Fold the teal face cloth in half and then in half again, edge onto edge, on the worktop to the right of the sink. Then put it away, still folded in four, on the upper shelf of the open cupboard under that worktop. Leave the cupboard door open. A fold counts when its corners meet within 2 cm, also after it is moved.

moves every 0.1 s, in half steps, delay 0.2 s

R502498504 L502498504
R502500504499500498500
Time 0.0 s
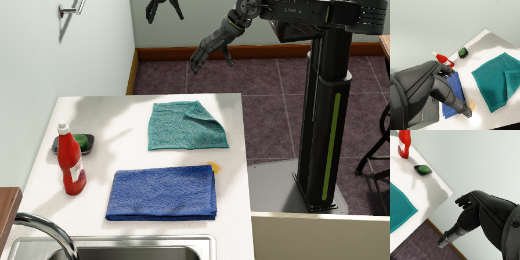C538 R464701655500600500401500485080t513490603i518589604m503590605r489590602l476588586e500641733 L499699579500600500599500515081t513510603i518411604m503410605r489410602l476412586e596664576

R504510503494504494500
R504528500488508486500
R508552498477516474500
R514578497466524459500
R533594482453536439500e444564523
R559580457443542420500e448564517
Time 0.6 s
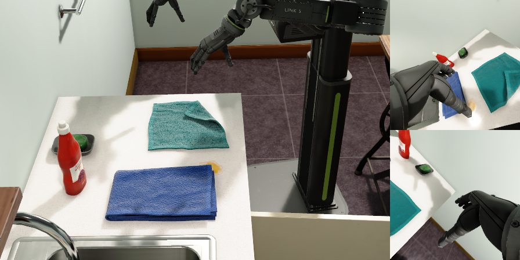C538 R465706655508599493401507489080t513490603i518589604m503590605r489590602l476588586e496644735 L499699580500600500599500515081t513510603i518411604m503410605r489410602l476412586e596664576

R583544426434544408500e460554506
R592498398428546400500e473544496
R590456381422550394500e479538491
R572420372417560388500e482536487
R544390371415570380500e482536487
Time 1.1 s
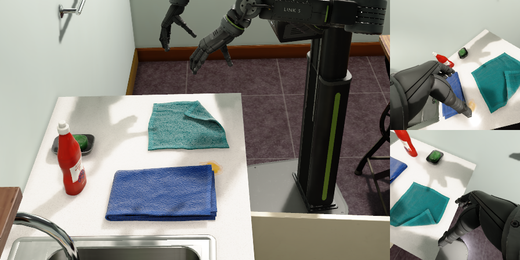C538 R479716641549571450418557502080t513490603i518589604m503590605r489590602l476588586e489654736 L499699580500600500599500515081t513510603i518411604m503410605r489410602l476412586e596665576

R505372379414582371500e481540485
R459364395417594363500e480542484
R411374416423604358500e480546484
R371398443431614353500
R343436471441618350500
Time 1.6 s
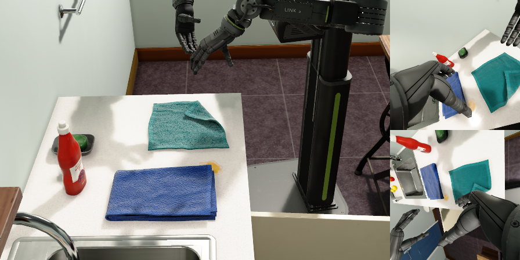C538 R483693616535489407483597482080t513490603i518589604m503590605r489590602l476588586e485661733 L499699580500600500599500515081t513510603i518411604m503410605r489410602l476412586e596664576

R341470496454618357500e493532474
R360498510468612370500e503514464
R392522520484606386500e515494456
R427544528497598394500e521484450
R449578539506592390500e515498453
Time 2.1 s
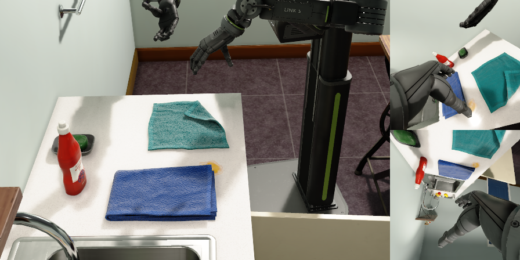C538 R452682611440469427537570440080t513490603i518589604m503590605r489590602l476588586e484666728 L499699580500600500599500515081t513510603i518411604m503410605r489410602l476412586e596665576

R458630552501588368500e497536461
R465682562491586345500e479578475
R481714565483584334500e469612489
R503716560482580337500e472624495
R528696551484572349500e478626498
